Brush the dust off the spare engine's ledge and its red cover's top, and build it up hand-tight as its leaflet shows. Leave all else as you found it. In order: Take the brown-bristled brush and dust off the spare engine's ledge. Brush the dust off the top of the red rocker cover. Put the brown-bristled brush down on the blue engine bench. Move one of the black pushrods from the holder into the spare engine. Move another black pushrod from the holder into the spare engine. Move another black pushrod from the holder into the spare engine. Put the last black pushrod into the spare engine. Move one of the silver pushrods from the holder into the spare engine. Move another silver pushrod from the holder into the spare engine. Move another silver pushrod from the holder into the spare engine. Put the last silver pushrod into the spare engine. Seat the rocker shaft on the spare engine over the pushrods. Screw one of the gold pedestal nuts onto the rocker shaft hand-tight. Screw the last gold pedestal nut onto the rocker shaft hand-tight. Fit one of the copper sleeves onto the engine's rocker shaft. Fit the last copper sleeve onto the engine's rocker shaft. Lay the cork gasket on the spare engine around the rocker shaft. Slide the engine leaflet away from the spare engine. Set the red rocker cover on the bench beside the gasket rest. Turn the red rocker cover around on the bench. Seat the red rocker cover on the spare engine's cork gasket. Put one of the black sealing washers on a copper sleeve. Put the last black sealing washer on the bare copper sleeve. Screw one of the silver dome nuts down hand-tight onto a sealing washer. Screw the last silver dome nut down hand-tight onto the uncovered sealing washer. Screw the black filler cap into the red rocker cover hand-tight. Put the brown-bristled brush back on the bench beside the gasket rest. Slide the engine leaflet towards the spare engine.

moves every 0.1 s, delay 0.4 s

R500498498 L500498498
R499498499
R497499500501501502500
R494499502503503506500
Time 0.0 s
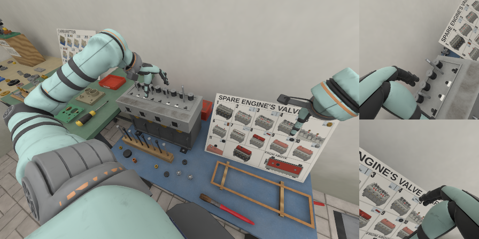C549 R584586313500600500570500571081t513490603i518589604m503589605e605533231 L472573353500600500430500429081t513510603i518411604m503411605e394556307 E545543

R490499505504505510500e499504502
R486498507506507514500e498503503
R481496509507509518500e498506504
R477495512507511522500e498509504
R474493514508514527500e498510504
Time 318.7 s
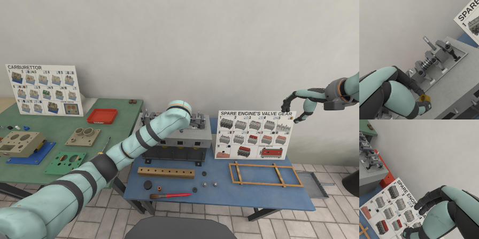C546 R589572324500600500485500599036t512515604i518564606m503563605e633531239 L502612346500600499507499400004t513472604i513449605m505462553e441598293 E503543

L502504509501494500500
hold
hold
hold
hold
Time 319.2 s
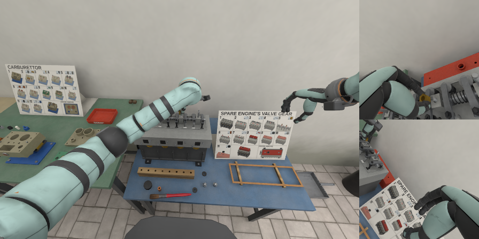C546 R589573324500600500485500599036t512515604i518564606m503563605e633531238 L502607365500600499544499410004t513472604i513449605m505462553e451580303 E503543

hold
L499499500
Lt500491497
L499499499
hold
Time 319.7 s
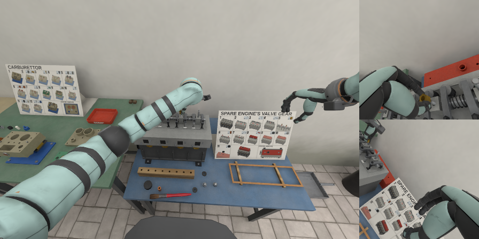C546 R589572324500600500485500599036t512515604i518564606m503563605e633531239 L502608366500600500545500411004t513472604i513449605m505462553e452580304 E503543

hold
L499501498
L500505497500499500500
L500506497
L499505498
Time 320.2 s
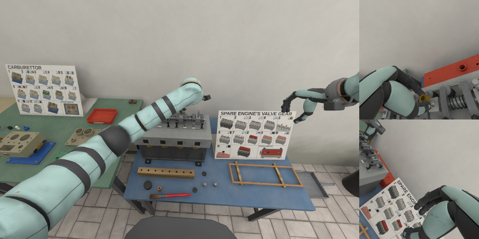C546 R589572324500600500485500599036t512515604i518564606m503563605e633531239 L502608366500600500545500411004t512472604i513449605m505462553e452580304 E503543

hold
hold
hold
hold
hold
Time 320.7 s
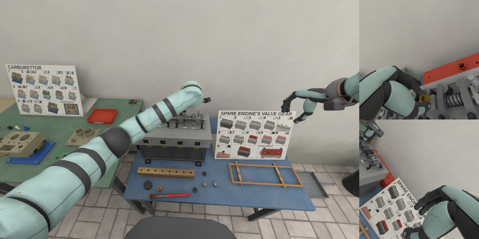C546 R589572324500600500485500599036t512515604i518564606m503563605e633531238 L502611366500600500546500411004t512472604i513449605m505462553e452581303 E503543

L498498498
L498497497
hold
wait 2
L499499498500523500500t500488496i502514495
L499499498500546500500t500487496i503515495
